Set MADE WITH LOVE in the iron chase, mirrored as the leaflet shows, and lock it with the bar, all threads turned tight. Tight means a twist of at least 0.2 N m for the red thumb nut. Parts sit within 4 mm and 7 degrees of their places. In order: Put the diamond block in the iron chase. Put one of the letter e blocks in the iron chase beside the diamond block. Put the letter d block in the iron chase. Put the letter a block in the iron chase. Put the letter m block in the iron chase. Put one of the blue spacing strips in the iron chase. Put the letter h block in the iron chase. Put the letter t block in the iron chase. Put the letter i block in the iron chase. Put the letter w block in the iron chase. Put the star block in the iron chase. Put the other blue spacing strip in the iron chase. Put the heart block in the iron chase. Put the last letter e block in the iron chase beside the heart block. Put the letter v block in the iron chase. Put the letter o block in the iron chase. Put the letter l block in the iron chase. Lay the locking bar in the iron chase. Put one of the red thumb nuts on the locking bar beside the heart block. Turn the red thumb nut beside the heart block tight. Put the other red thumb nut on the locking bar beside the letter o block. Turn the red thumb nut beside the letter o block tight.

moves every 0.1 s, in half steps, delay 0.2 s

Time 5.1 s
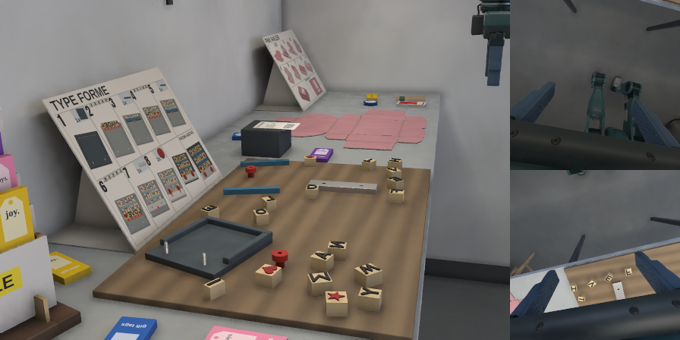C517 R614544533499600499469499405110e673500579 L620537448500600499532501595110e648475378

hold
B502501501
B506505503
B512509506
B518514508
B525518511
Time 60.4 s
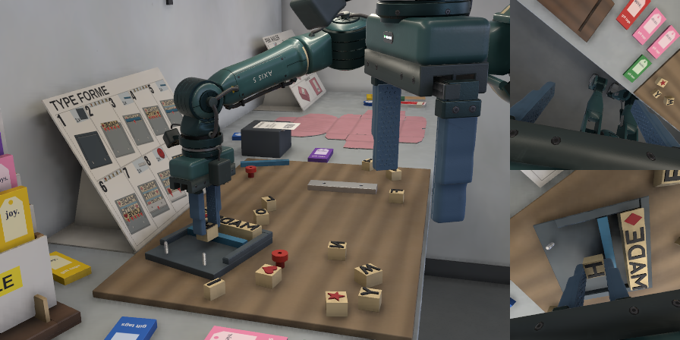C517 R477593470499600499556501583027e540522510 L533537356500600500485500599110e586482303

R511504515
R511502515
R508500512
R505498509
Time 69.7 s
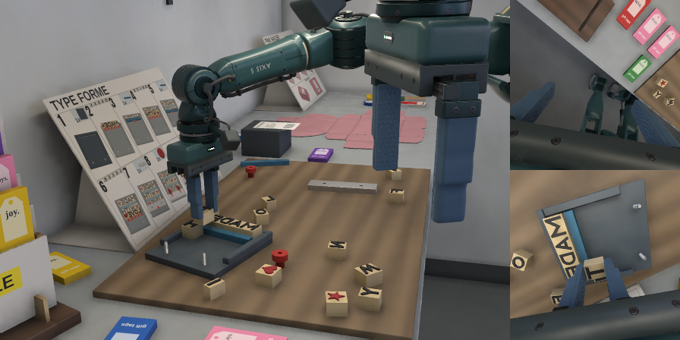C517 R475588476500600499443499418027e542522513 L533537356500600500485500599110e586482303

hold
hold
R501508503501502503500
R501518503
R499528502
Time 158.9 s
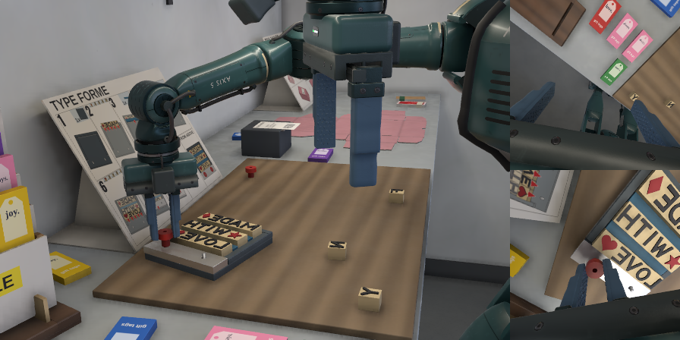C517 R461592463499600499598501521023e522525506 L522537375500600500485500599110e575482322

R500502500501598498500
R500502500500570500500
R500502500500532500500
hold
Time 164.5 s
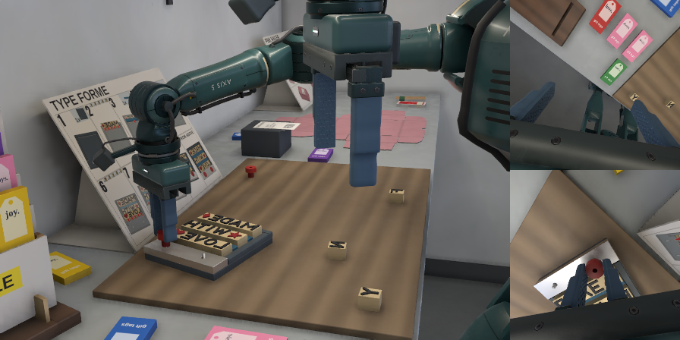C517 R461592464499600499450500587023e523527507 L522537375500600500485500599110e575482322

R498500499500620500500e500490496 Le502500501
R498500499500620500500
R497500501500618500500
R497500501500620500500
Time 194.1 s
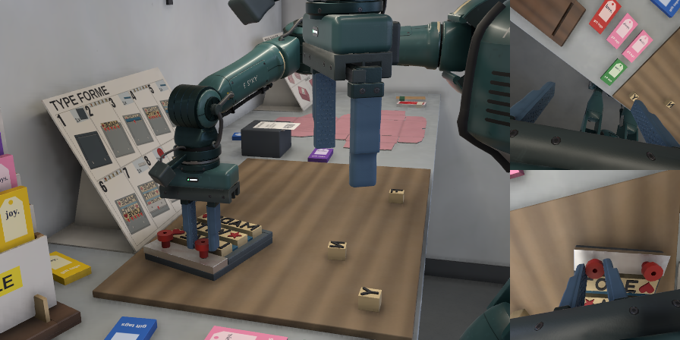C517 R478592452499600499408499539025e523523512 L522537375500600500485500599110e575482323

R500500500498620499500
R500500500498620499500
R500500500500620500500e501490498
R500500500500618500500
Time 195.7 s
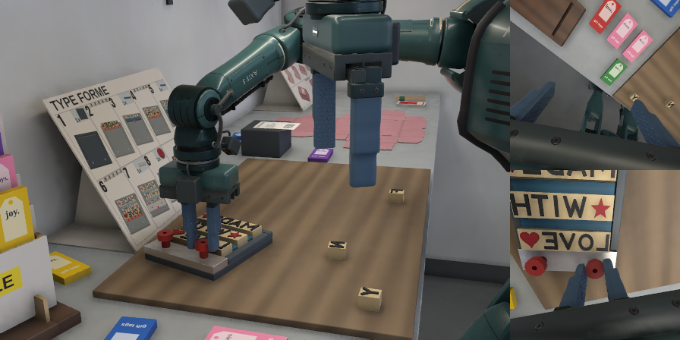C517 R478592452499600499595501468025e523519510 L522537375500600500485500599110e575481323

R500500500500500500510
R500500500500500500507
hold
hold
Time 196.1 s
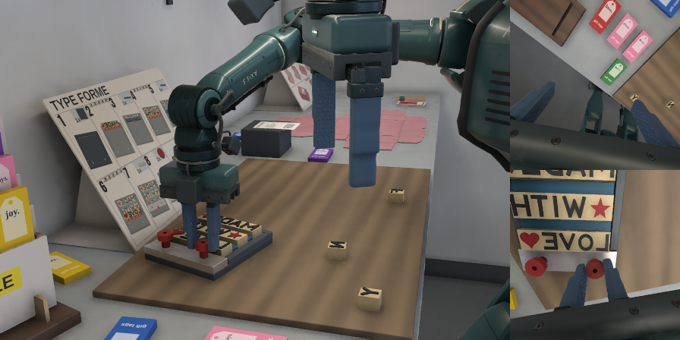C517 R478592452499600499594501467025e523519510 L522537375500600500485500599110e575481323

R500500500500494500500
R500500500500464500500
R500500500500432500500
R500500500500404500500
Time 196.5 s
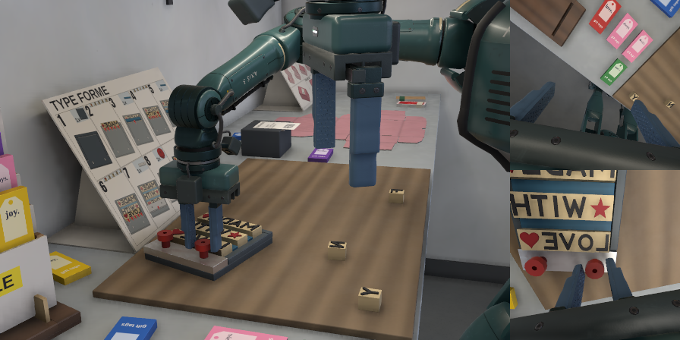C517 R478592452499600499595501469032e523519510 L522537375500600500485500599110e575481323

R500500500500388500500
R500500500500382500500
R500500500500380500500
R500500500500380500500
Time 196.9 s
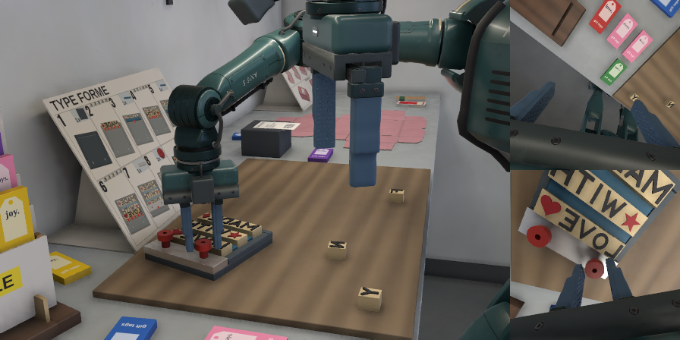C517 R478592452499600499595501532032e523520511 L522537375500600500485500599110e575481323

R500500500499380502500
R500500500499382502500
R500500500500382500500
R500500500500380500500
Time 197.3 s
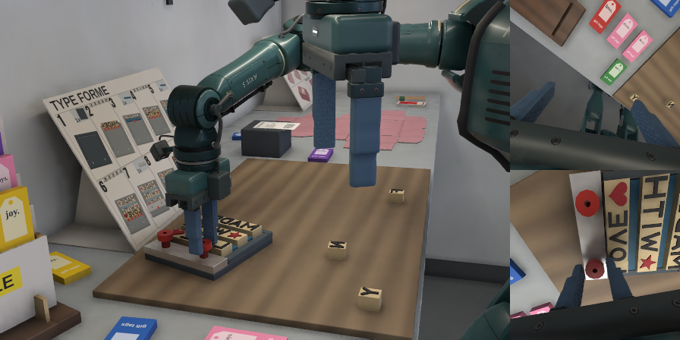C517 R478592452499600499534501594032e523522511 L522537375500600500485500599110e575481323

R500500500500380500500
R500500500499380502500
R500500500499380502500
R500500500500380500500
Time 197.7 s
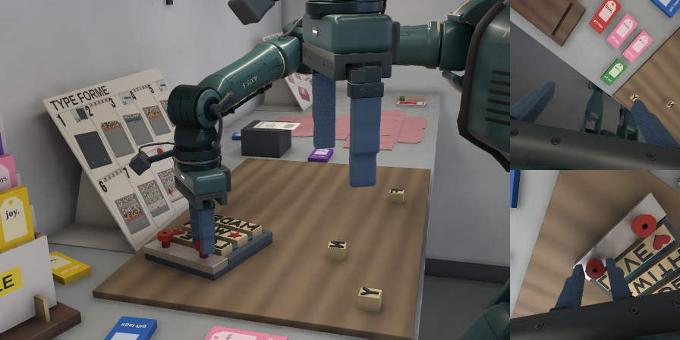C517 R478592452500600499449501586032e523524511 L522537375500600500485500599110e575481323

R500500500500380500500
R500500500500380500500e500500500
R500500500500382500500
R498500499499382502500
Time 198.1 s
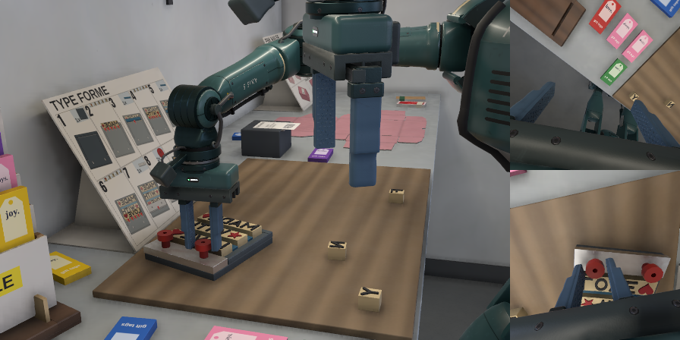C517 R478592452499600499401500515032e523525512 L522537375500600500485500599110e575481323

R500500500499380502500
R500500500500380500500
R500500500502380501500
R500500500500380500500
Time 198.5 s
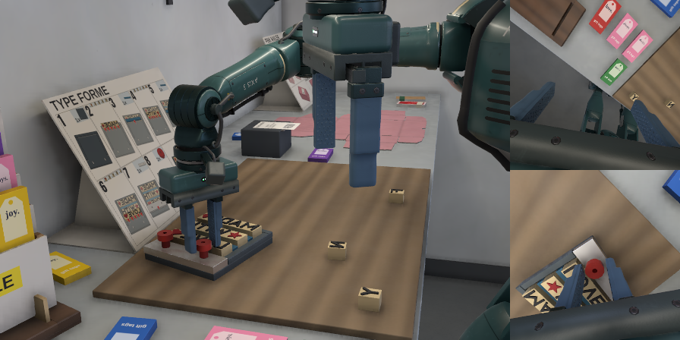C517 R478592452499600499426498433032e523525512 L522537375500600500485500599110e575481323

R500500500500384500500
R500500500500396500500
R500500500500414500483
R500500500500450500500
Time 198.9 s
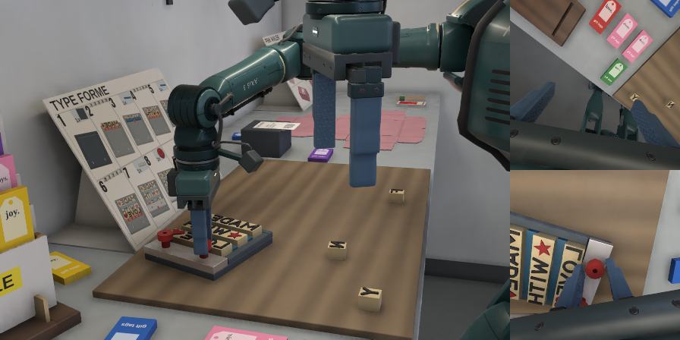C517 R478592452499600499504499400032e523526512 L522537375500600500485500599110e575481323

R500500500500482500500
hold
R500500500500506500500
R500500500500534500500
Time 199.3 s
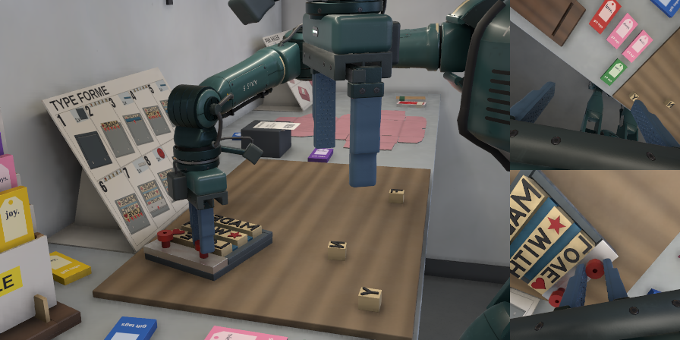C517 R478592452500600499544499410024e523526512 L522537375500600500485500599110e575481323

R500500500500568500500
R500500500500596500500e498490499
R500500500500612500500
R500500500500620500500
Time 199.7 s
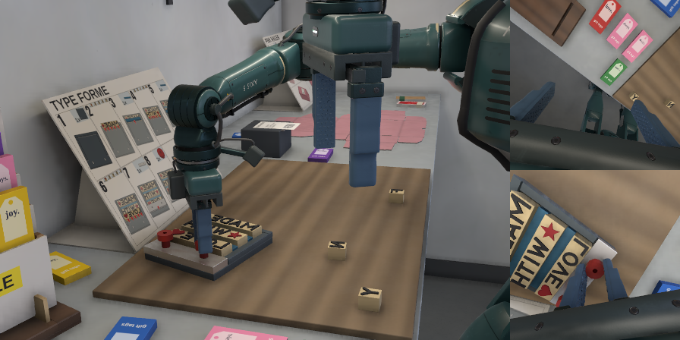C517 R478592452499600499520499402024e523526512 L522537375500600500485500599110e575481323

R500500500500620500500
R500500500501618498500
R500500500501620498500
R500500500500620500500
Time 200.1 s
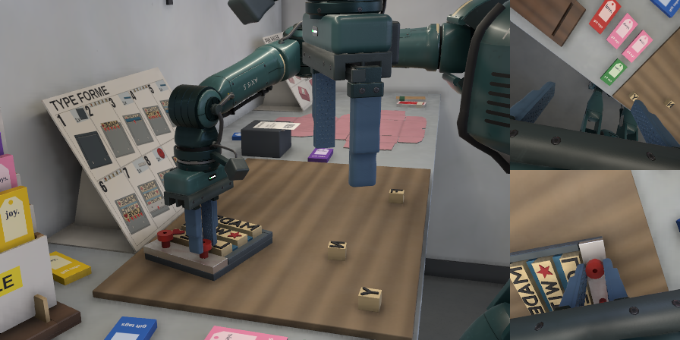C517 R478592452499600499440498420024e523525512 L522537375500600500485500599110e575482323

R500500500500620500500
R500500500500620500500
R500500500500620500500e501488498
R500500500500618500500
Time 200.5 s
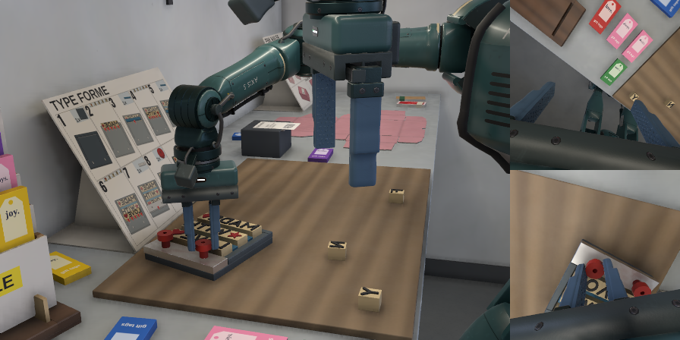C517 R478592452499600499400499496024e523525512 L522537375500600500485500599110e575482323

R500502500498620499500
R500500500498620499500
R500500500499618497500
R500500500499620497500
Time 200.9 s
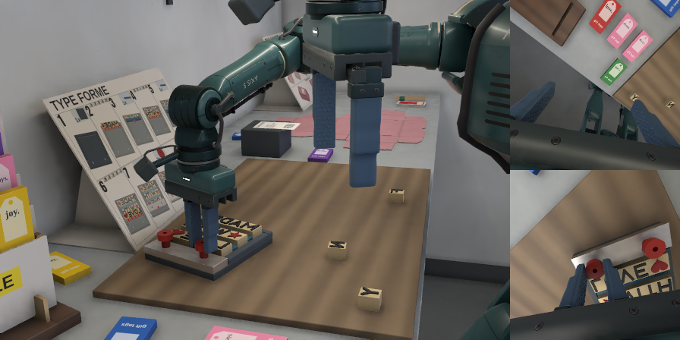C517 R478592452499600499434500575024e523523511 L522537375500600500485500599110e575482323

R500502500500620500500
R500502500500620500500
R500502500498620499500
R500502500498620499500e499490497
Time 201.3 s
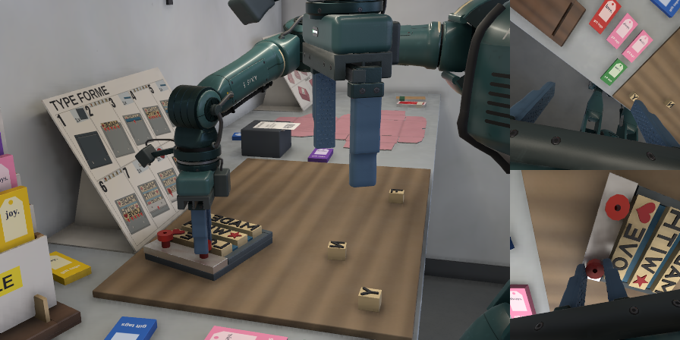C517 R478592452499600499517501599024e523522511 L522537375500600500485500599110e575482323

R501502498500618500500
R501502498500618500500
R501502498498616499500
R501502498498606499500
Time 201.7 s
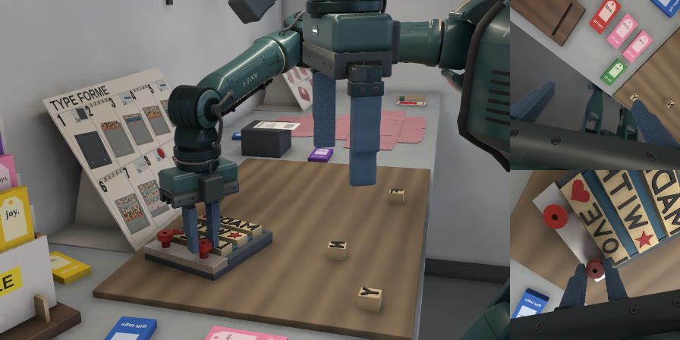C517 R478592452499600499587501549024e523520510 L522537375500600500485500599110e575481323

R501502498500586500500
R501502498500550500500
R501502498500518500500
hold
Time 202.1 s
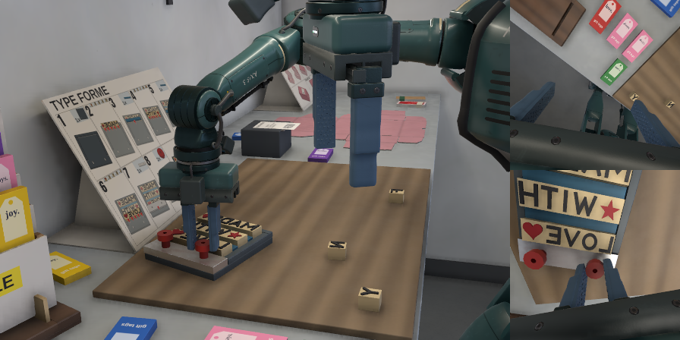C517 R478592452499600499597501475024e523519510 L522537375500600500485500599110e575481323

hold
R501502498500498500510
R501502498500498500508
R500500500500500500500
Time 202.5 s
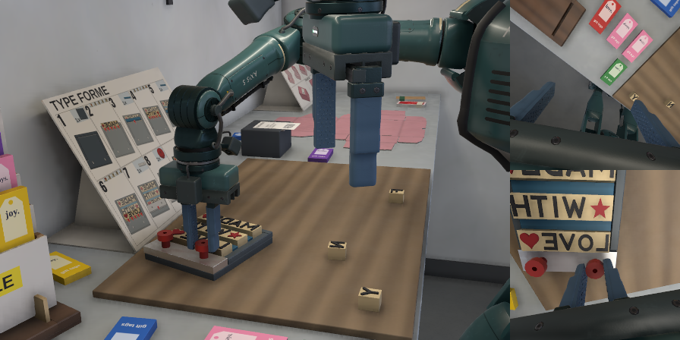C517 R478592452499600499594501467024e523519510 L522537375500600500485500599110e575481323

hold
R499498502500494500500
R499500502500466500500
R500500500500432500500
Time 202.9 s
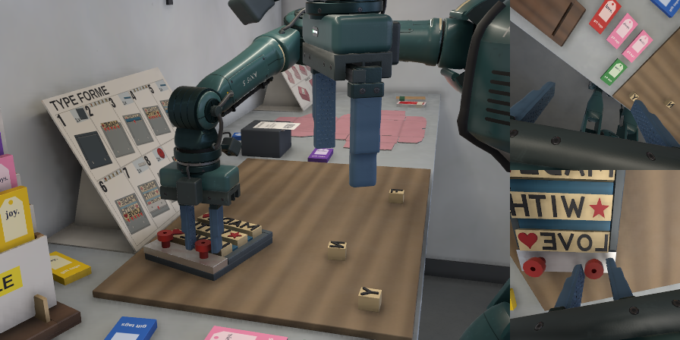C517 R478592452499600499594500467032e523519510 L522537375500600500485500599110e575482323

R500500500500404500500
R500498500500388500500
R499500502500382500500
R500500500499380502500
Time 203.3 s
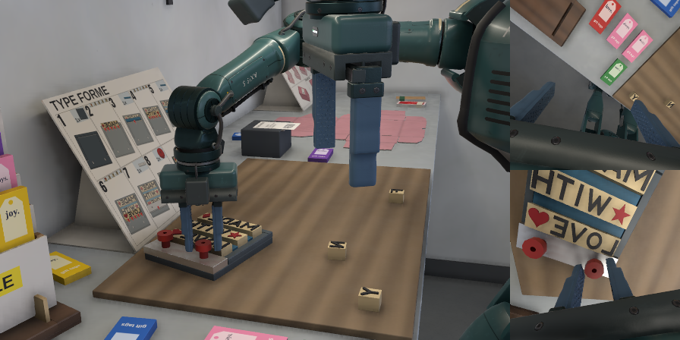C517 R478592452499600499599501512032e523520510 L522537375500600500485500599110e575481323

R500500500499380502500
R500500500500382500500
R500500500500380500500
R500500500500380500500
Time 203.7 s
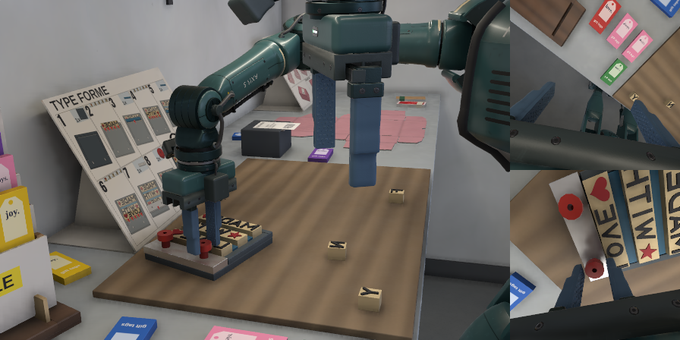C517 R478592452499600499554501584032e523522511 L522537375500600500485500599110e575481323

R500500500500380500500
R498500499500382500500
R498500499499382502500
R500500500499380502500
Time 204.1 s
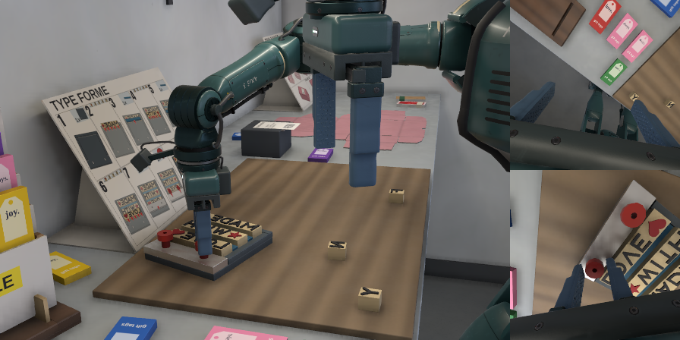C517 R478592452499600499469501595032e523523511 L522537375500600500485500599110e575481323

R502500501500380500500e502498501
R500500500500380500500
R498500499500382500500
R500500500500382500500
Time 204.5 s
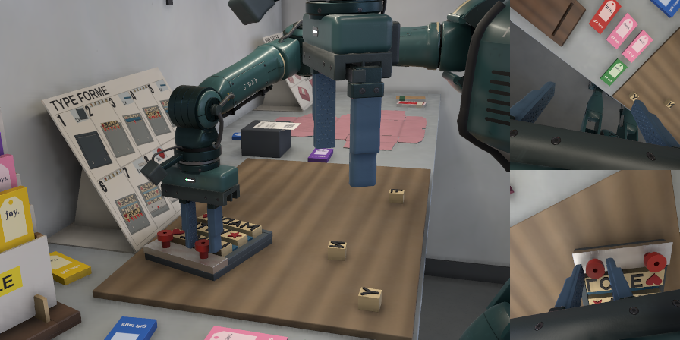C517 R478592452499600499407500536032e523524512 L522537375500600500485500599110e575482323

R500500500500382500500
R500500500499380502500
R500502500499380502500
R500502500500382500500
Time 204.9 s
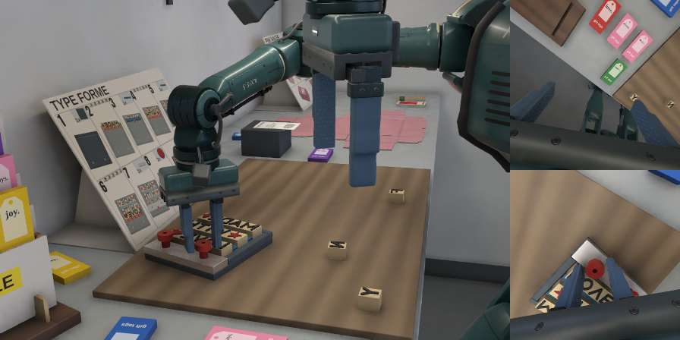C517 R478592452500600499413499451032e523525512 L522537375500600500485500599110e575482323

R500500500502382501500
R500498500500382500500
R500500500500394500500
R500500500500414500482
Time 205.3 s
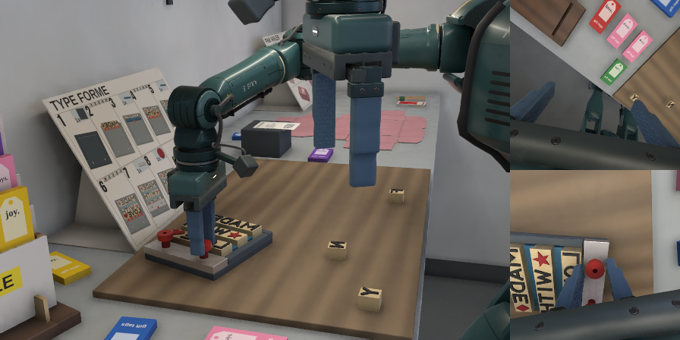C517 R478592452499600499482499402032e523526512 L522537375500600500485500599110e575482323

R500500500500450500500
R500500500500482500500
hold
R500500500500506500500
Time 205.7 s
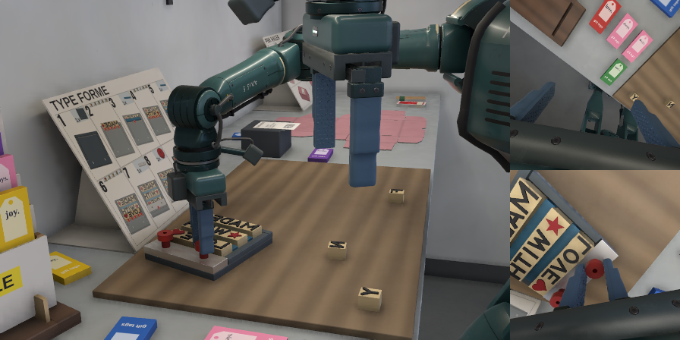C517 R478592452499600499543499410025e523527512 L522537375500600500485500599110e575482323

R500500500500534500500
R500500500500568500500
R500500500500596500500e500492500
R500500500500612500500
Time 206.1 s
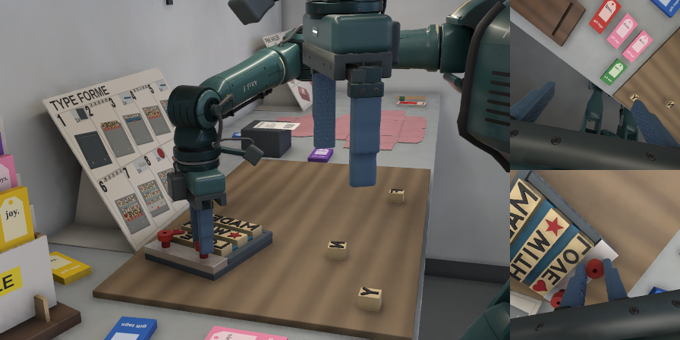C517 R478592452499600499534499406024e523527512 L522537375500600500485500599110e575482323

R500500500500618500500
R500500500500620500500
R500500500501620498500
R500500500501620498500
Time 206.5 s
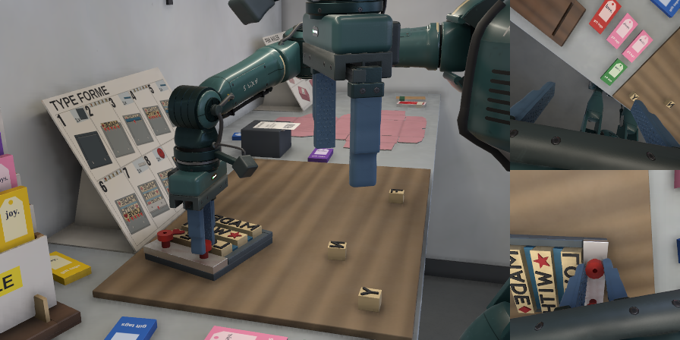C517 R478592452499600499459499409024e523526512 L522537375500600500485500599110e575481323

R500500500500620500500e498492499
R500500500500618500500
R500500500500620500500
R500500500500620500500
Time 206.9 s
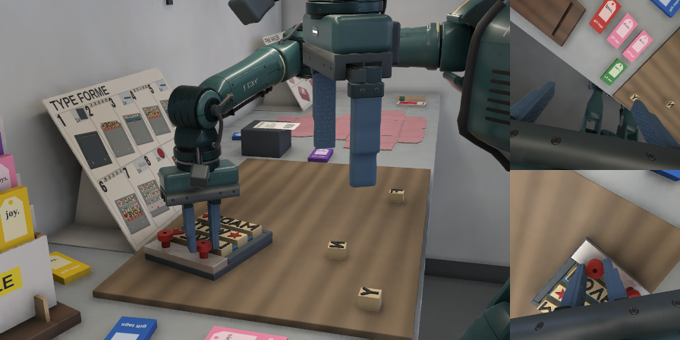C517 R478592452499600499403499475024e523525512 L522537375500600500485500599110e575481323

R500500500500620500500
R500500500500618500500e501490498
R500500500498620499500
R500500500498620499500
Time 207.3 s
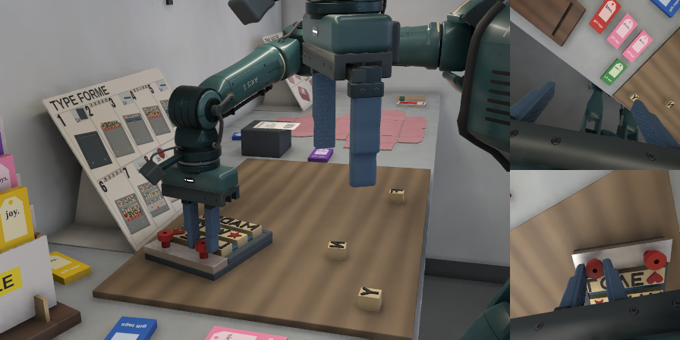C517 R478592452499600499419500559024e523524512 L522537375500600500485500599110e575481323

R500500500498620499500
R500500500499618497500
R500500500499620497500
R500500500500620500500e501488498
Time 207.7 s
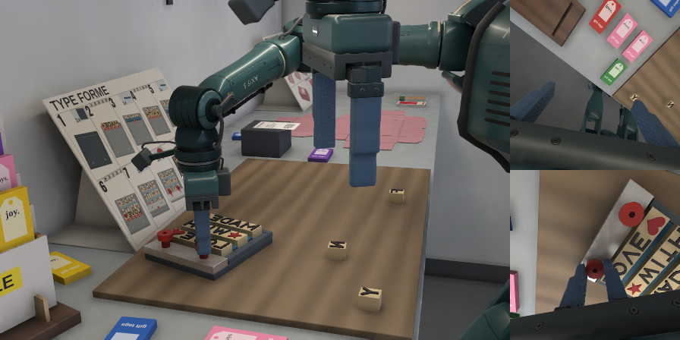C517 R478592452499600499495501600024e523523511 L522537375500600500485500599110e575482323

R500502500500620500500
R500502500500618500500
R500502500500618500500
R500502500500618500500
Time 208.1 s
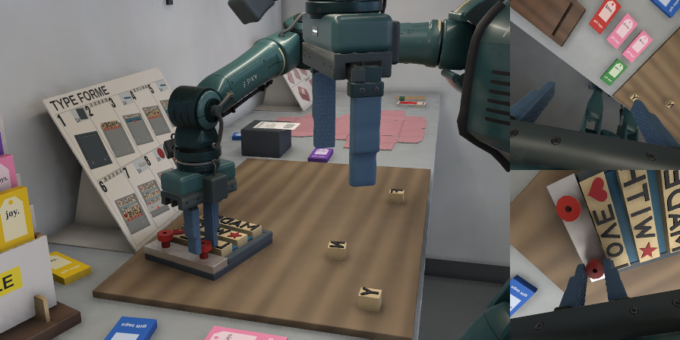C517 R478592452499600499574501567024e523521511 L522537375500600500485500599110e575481323

R500502500500606500500
R500502500498586499500
R500502500498550499500
R500502500500520500500
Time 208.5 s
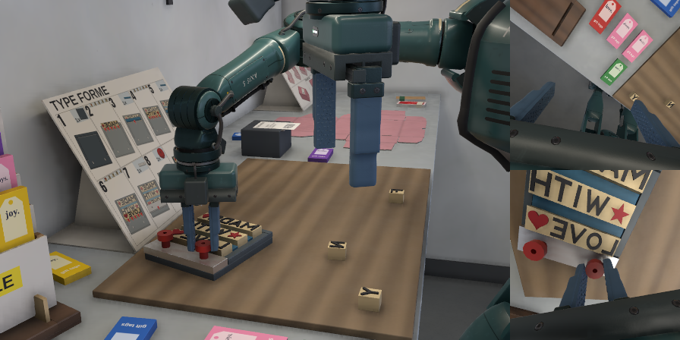C517 R478592452499600499599501490024e523520510 L522537375500600500485500599110e575481323

hold
hold
R500502500500498500510
R500502500500498500508
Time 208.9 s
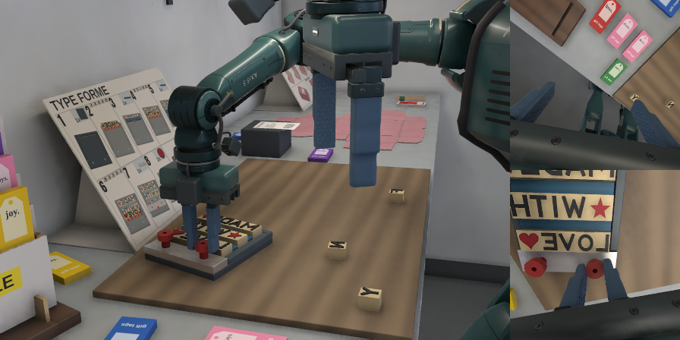C517 R478592452499600499594501467024e523520510 L522537375500600500485500599110e575481323

R500500500
hold
R500498500500494500500
R500500500500470500500
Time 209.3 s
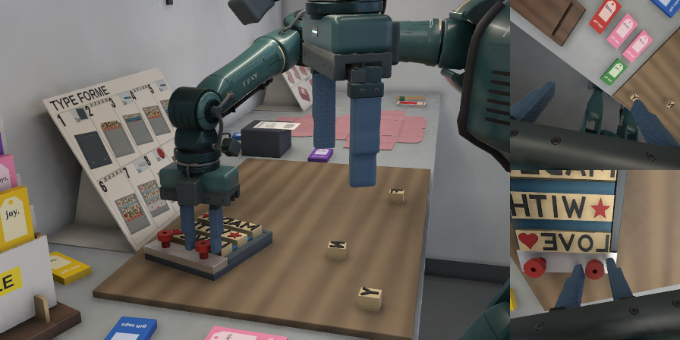C517 R478593452499600499595501467032e523520510 L522537375500600500485500599110e575482323

R500500500500440500500
R500500500500414500500
R500500500500396500500
R500500500500390500500
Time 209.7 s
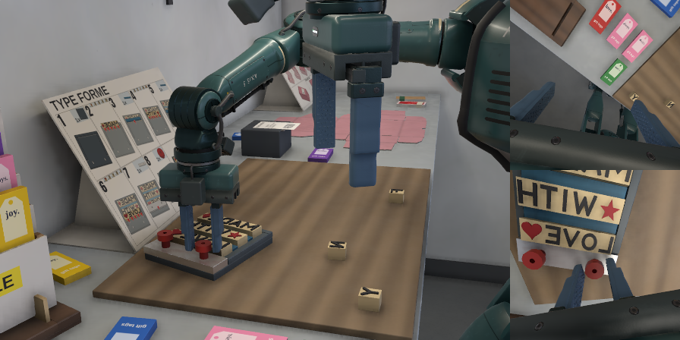C517 R478592452499600499599501489032e523520510 L522537375500600500485500599110e575481323

R500500500500388500500
R500500500500388500500
R500500500499388502500e501498503
R500500500499388502500
